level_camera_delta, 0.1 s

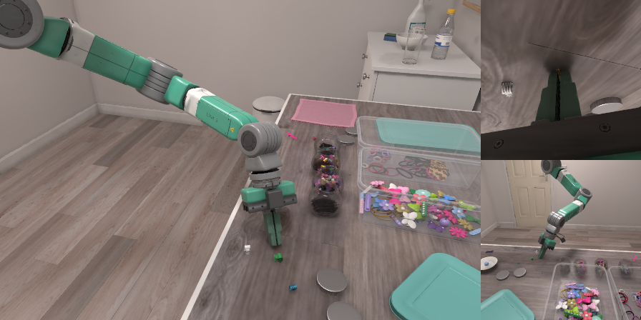R 74 543 561, 15 88 -45, 95 0 31, 2. Camera 559, 0 52 86, 100 0 0

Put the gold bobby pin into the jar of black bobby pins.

R499482509504502499498
